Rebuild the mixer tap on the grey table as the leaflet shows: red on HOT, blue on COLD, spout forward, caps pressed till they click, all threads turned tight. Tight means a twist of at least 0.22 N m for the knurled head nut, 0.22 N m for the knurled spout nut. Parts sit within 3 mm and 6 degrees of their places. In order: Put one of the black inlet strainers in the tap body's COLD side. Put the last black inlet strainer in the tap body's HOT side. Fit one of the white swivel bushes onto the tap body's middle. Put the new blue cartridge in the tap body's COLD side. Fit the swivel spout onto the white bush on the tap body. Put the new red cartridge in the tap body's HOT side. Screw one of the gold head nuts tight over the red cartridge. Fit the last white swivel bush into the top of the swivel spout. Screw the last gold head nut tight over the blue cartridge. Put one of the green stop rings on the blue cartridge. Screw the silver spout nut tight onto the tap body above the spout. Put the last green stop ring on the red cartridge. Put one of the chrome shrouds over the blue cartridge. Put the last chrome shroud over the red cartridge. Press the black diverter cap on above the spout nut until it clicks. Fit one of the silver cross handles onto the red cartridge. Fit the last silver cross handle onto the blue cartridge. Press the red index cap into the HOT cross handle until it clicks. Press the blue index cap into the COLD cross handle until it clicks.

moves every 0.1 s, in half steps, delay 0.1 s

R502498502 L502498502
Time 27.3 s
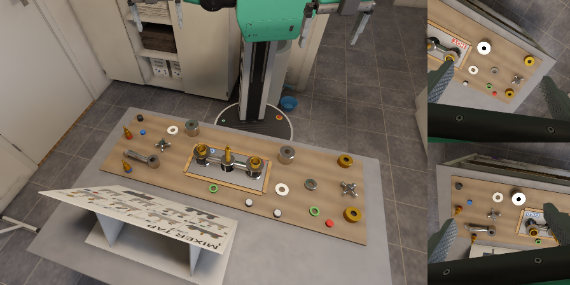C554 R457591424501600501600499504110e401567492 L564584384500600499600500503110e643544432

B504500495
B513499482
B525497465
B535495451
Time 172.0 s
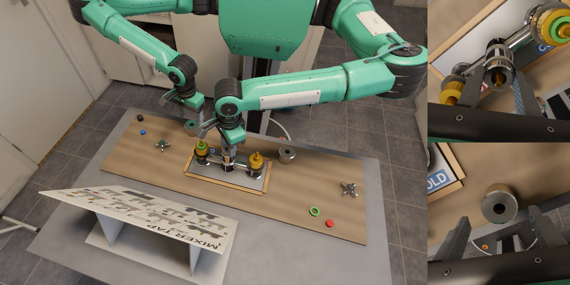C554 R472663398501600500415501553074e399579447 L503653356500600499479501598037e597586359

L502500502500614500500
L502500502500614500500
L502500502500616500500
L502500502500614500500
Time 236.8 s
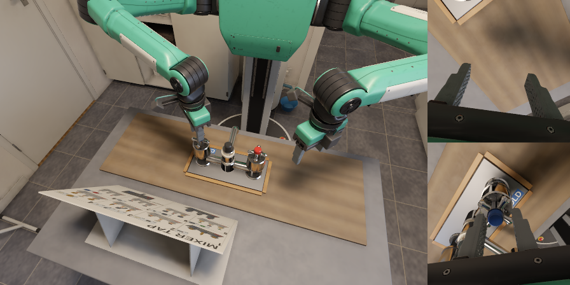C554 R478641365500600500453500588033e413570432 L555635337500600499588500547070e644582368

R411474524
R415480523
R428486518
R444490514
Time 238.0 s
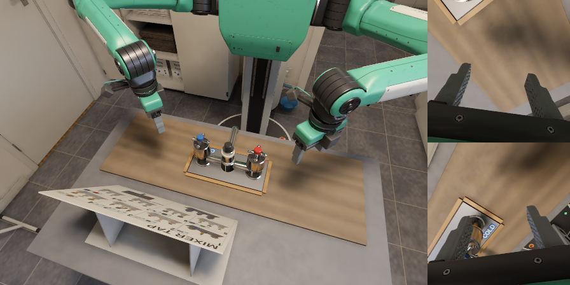C554 R451636371500600500453500588070e400571448 L555635337500600499588500547070e644582368

R502498502
hold
hold
hold
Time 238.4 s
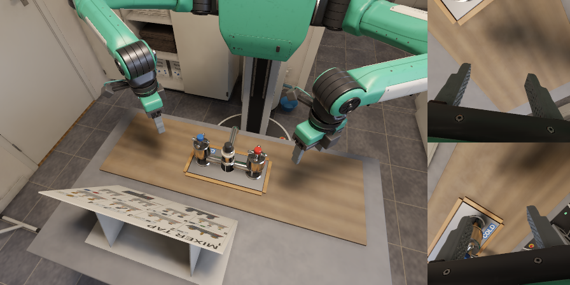C554 R451635371500600500453500588070e400571448 L555635337500600499588500547070e644582368

hold
hold
hold
hold
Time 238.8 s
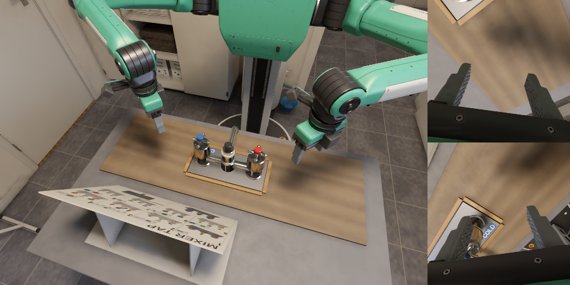C554 R451635371500600500453500588070e400571448 L555635337500600499588500547070e644582368

done
